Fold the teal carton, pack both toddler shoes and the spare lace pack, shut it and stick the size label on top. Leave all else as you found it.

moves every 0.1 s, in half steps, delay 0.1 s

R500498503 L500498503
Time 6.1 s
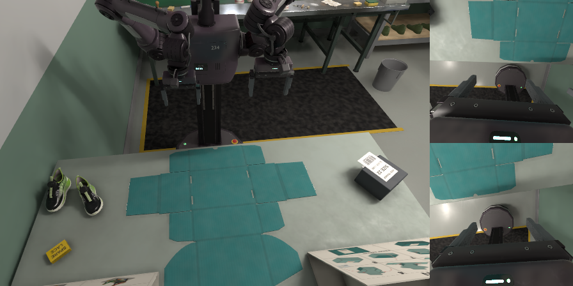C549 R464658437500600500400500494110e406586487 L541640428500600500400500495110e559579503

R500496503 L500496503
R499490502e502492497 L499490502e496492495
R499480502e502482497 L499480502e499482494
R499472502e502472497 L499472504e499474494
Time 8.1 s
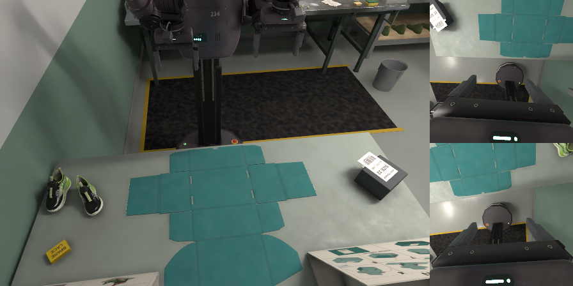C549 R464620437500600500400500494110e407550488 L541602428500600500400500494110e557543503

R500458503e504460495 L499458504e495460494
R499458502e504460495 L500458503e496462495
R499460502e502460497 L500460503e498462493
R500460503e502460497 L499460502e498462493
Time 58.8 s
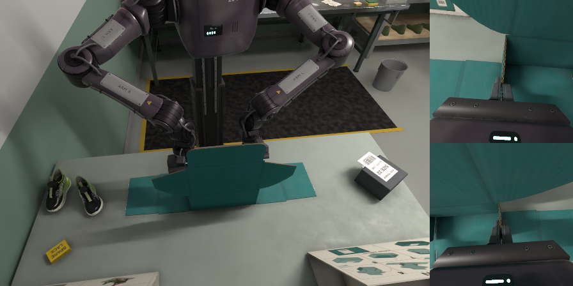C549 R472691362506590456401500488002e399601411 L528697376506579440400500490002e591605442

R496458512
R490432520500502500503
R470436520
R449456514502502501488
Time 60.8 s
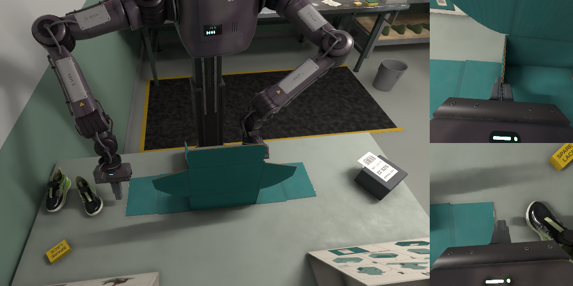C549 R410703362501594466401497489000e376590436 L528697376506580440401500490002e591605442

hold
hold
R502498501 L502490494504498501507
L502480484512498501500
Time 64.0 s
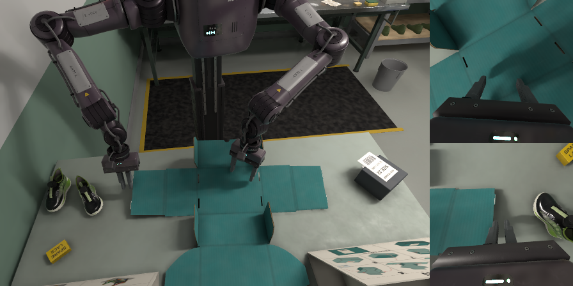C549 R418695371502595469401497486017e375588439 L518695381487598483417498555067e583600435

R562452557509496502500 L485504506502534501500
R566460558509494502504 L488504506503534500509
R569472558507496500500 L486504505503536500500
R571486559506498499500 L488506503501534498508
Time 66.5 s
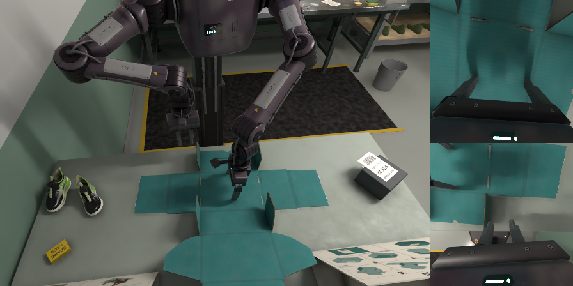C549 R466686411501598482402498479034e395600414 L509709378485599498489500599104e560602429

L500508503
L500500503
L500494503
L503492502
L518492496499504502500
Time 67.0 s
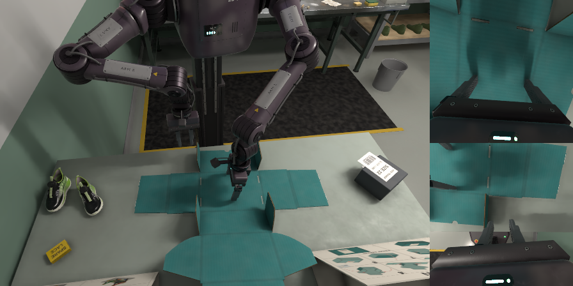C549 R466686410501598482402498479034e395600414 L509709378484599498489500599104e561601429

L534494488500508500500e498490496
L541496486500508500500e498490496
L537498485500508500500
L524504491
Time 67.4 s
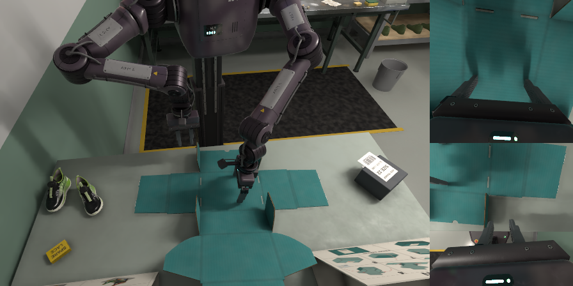C549 R466686411501598482402498479034e395600414 L516708375484599499494500600104e563599429

L507510500500502500500
L499510504
L499510504
L495510506
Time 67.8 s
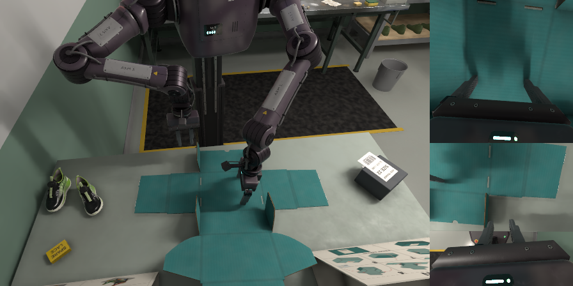C549 R466686411501598482402498479034e395600414 L518709374484599499496500600104e562600429

L487510510499498502500
L478512516499494502500
L470512520500494503500
L466512522499494502500
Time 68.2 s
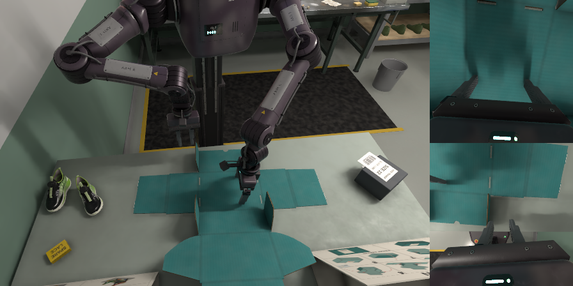C549 R467686410501598482402498479034e395600414 L516709375485599499493500600104e561600429

L465512523499494502500
L470512520500494503500
L476512515
L486514512
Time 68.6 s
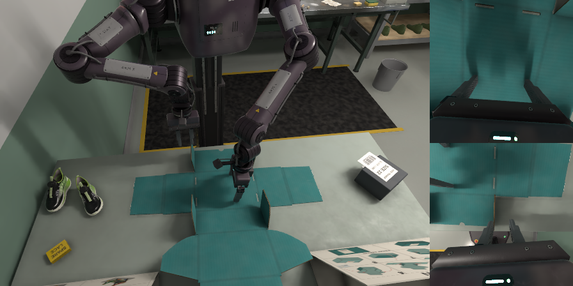C549 R466686411501598482402498479034e395600414 L511709377485599498490500599104e560601429

L490516510499498502500
hold
hold
R513512503504508498500
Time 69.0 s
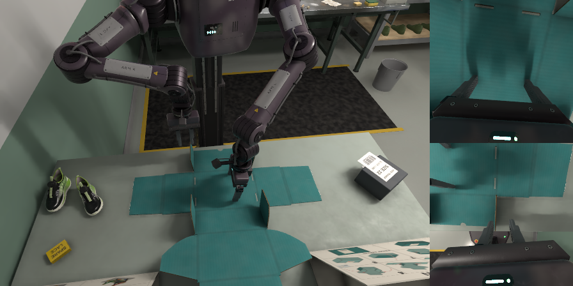C549 R467686411501598482402498479034e395600414 L510709377485599498489500599104e560601429

R526526505508514499497
R521546509507514498500
R512562511502512497500e513524500
R505564516501508498500
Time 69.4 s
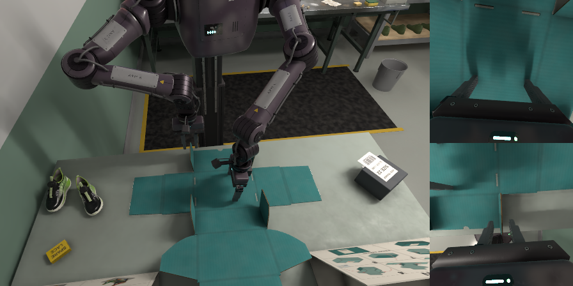C549 R471694412501599486401500488031e399604412 L510709377485599498489500599104e560601429

R501556518500504500497
R499542517498504499500
R499528514498502499497
R501514508
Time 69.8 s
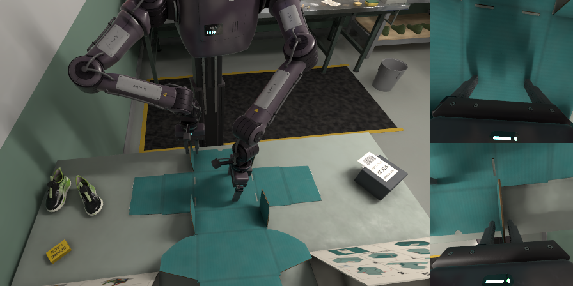C549 R471705415501599486400500492025e401609413 L510709377485599498489500599104e560601429

R502504504500500500497
hold
R500498500500500500497
hold
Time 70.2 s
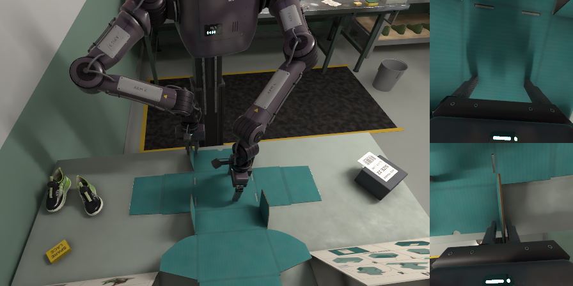C549 R471706416501599486400500492019e401610414 L510709377485599498489500599104e560601429

R500498500500500500497
hold
R502500501500500500497
hold
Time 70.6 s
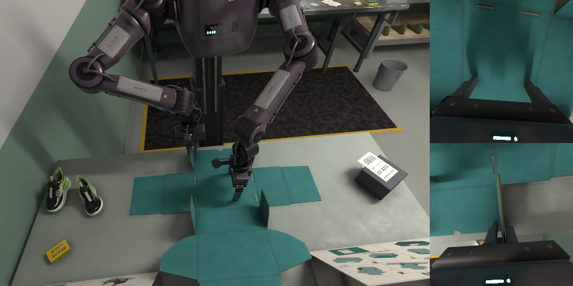C549 R471706416501599486400500492013e401610414 L510709377485599498489500599104e560601429

R500498503500500500497
R499498502
R500500500500500500497
hold
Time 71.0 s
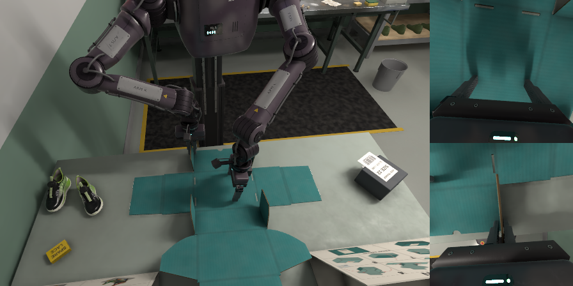C549 R471706416501599486400500492004e401610414 L510709377485599498489500599104e560601429

R500498500500500500497
R499490494
R498478489
R503462477494500501507
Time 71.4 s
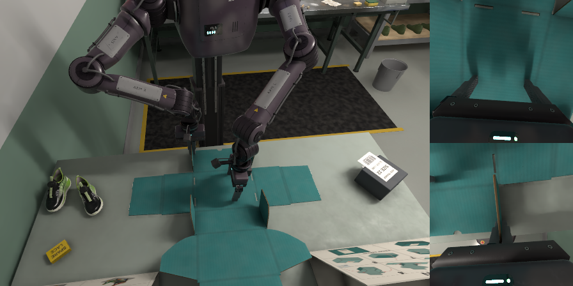C549 R471705415501599488400500492003e401610414 L510709377485599498489500599104e560601429

R505452466488502499500
R508450456
R509454449488504499500
R510464444491502498500e500476490
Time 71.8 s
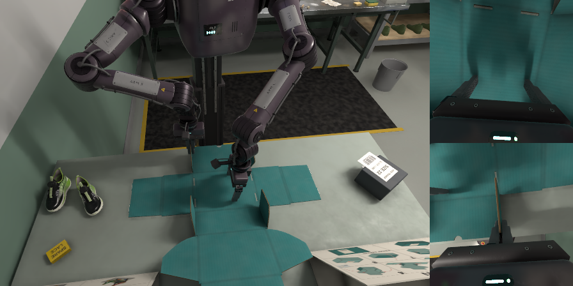C549 R471697409501599485400500492003e400606412 L510709377485599498488500599103e560601429

R511472440491502498507e503478490
R510482437491502498500
R510490437491500498500
R510498434491502498500
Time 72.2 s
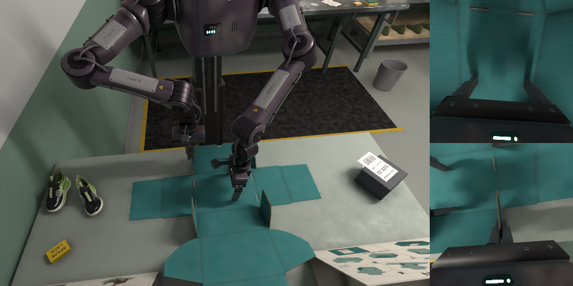C549 R472692397501598482400500492004e401602410 L509709377485599498489500599103e560601429

R507508435491502498500
R506516439
R504522448494502501500
R503522460494502501500
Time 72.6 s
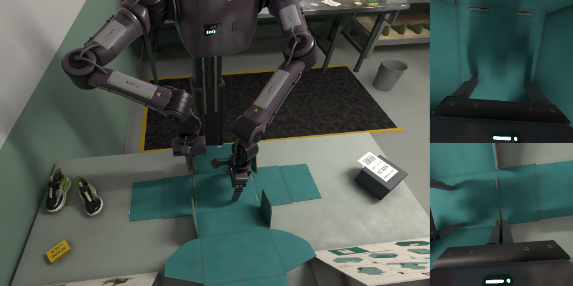C549 R473693384503598478400501491004e402602410 L509709377485599498489500599103e560601429

R501518473494502501526
R499512484
hold
R500504500499502502500
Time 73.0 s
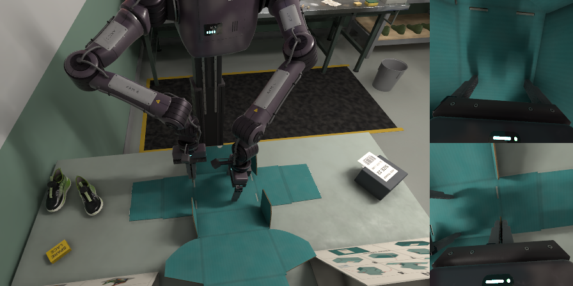C549 R474696379503597476400501491012e403603409 L509709377485599498489500599103e560601429

hold
hold
R502496501
R500480493497500500500
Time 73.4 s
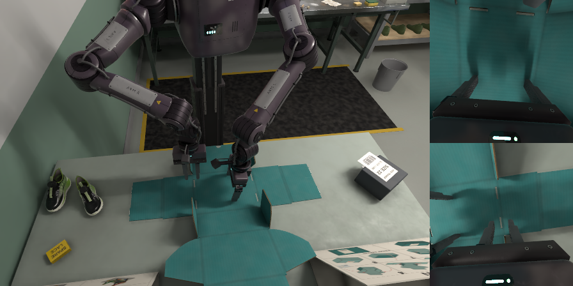C549 R474696379502597476400501492030e403603409 L509709377485599498489500599103e560601429

R502462481e502480491
R503444470494500501503
R503432457493500500500
R504444442493500500500
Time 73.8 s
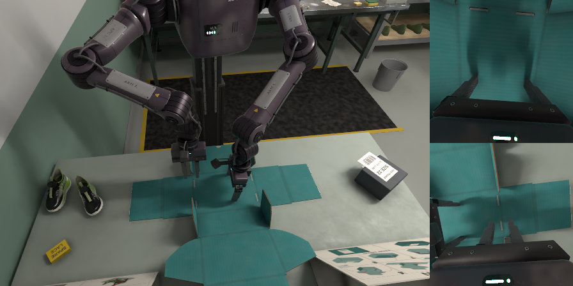C549 R474686373503596473400500492030e403600408 L509709377485599498489500599103e560601429

R506466429494500501500
R508484418
R508494410496500499500
R507500412494500501500e536494480
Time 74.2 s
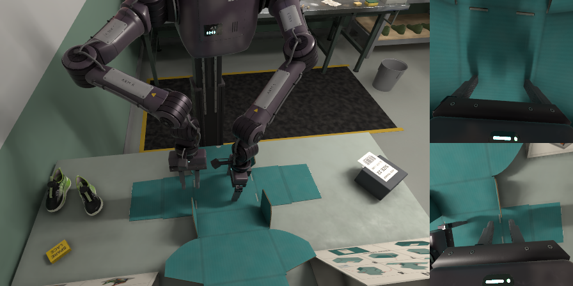C549 R475680356503595470400500492033e406597405 L509709377485599498489500599103e560601429

R507504415494500501497
R507516428496500499500
R505534444496500499500
R505552461496500499500
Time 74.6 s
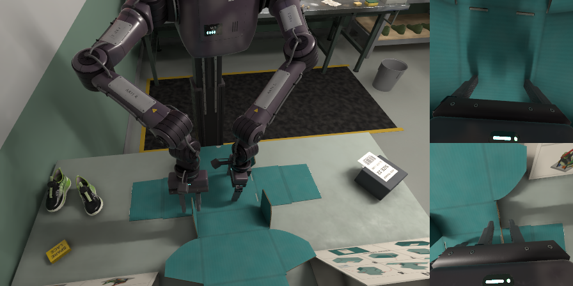C549 R477683338503594467400500492030e414597402 L509709377485599498489500599103e560601429

R505560476496500499497
R503554487496500499500
R503538492496500499497
R502520497
